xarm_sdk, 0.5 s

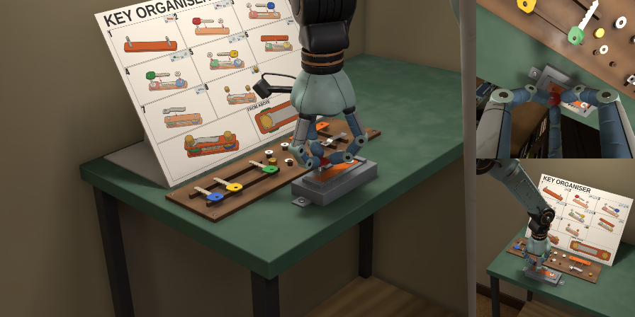R 412 -226 51, 1 0 -100, 0 -100 0, 20, tips 0 -19 132, 15 8 132, -16 8 132. Base. Camera -171 484 495, 67 -61 -43, -70 -71 -6
arm.set_servo_cartesian([412.0, -226.2, 51.2, 179.9, -0.4, 0.0])
arm.set_gripper_position(118)
arm.move_thumb(0.0, -19.0, 132.1)
arm.move_index(15.2, 8.0, 131.9)
arm.move_middle(-15.5, 8.1, 131.9)
base.move(0.0, 0.0, 0.0)

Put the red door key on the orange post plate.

arm.set_servo_cartesian([413.1, -227.0, 44.0, 179.8, -0.4, 0.2])
arm.set_gripper_position(28)
arm.move_thumb(0.0, -17.1, 131.1)
arm.move_index(13.2, 6.5, 130.3)
arm.move_middle(-13.4, 6.5, 130.3)
